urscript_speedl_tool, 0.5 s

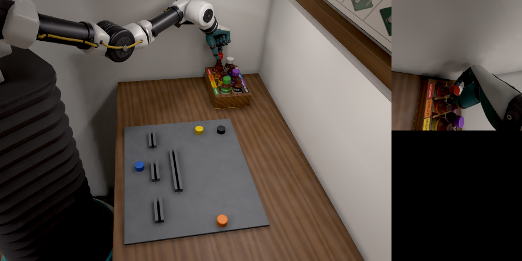R 107 603 1105, 28 95 -11, 36 0 93, 12, tips 14 29 124, 15 66 125, 7 45 63, -10 43 56, -22 41 51. Base. Camera 735, 2 67 74, 100 -3 0

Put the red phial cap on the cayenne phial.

speedl(in_tool([0.012, -0.002, 0.033, -0.01, 0.03, 0.00]), a=5)
rq_move(255)
set_thumb([0.000, 0.000, 0.000])
set_index([0.000, 0.000, 0.000])
set_middle([0.000, 0.000, 0.000])
set_ring([0.000, 0.000, 0.000])
set_little([0.000, 0.000, 0.000])
set_base([0.000, 0.000, 0.000])
